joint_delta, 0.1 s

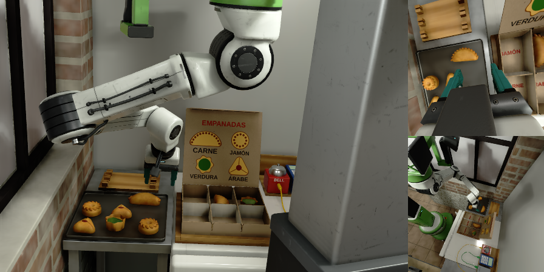R joints -80 70 115 122 -41 -62 -39, 707 57 115, 43 -7 -90, -26 -97 -5, 67. Torso joints 600. Base. Camera -514 373 696, 89 -32 -33, -32 -95 7

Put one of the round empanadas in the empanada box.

R453480474478517459424500 B500500500
